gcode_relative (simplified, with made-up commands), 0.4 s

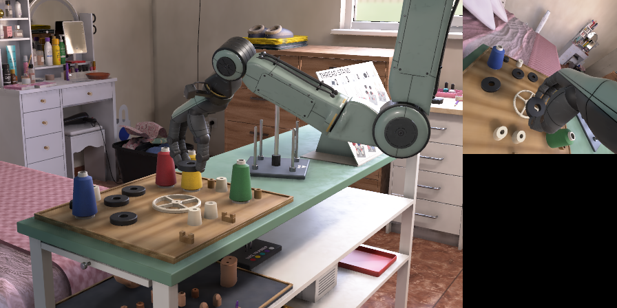R 544 93 128, 1 -1 -100, 95 -30 2, 49, tips 19 21 149, 31 88 150, 8 89 150, -14 52 67. Base. Camera -245 1083 464, 55 -80 -25, -82 -57 1

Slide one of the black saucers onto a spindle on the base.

G91 G1 X19.5 Y-92.7 Z23.6 A-0.2 B0.0 C-2.4 S33.6
